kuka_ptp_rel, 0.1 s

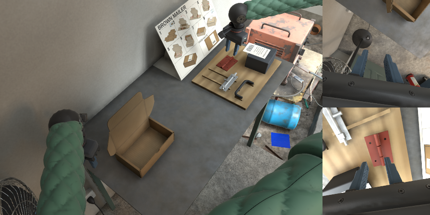R joints 55 49 -78 102 65 -79 -40, 722 -258 107, 1 1 -100, 100 5 1, 35. L joints 82 82 -101 106 84 -72 -36, 627 605 229, -3 -1 -100, -87 -49 3, 35. Torso joints 899. Camera 126 672 1041, 49 -38 -79, -67 -74 -6

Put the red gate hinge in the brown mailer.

R: PTP_REL {A1 -0.01, A2 0.08, A3 0.01, A4 0.11, A5 -0.01, A6 0.01, A7 0.04}
L: PTP_REL {A1 0.03, A2 0.08, A3 0.02, A4 0.13, A5 -0.04, A6 -0.03, A7 0.06}
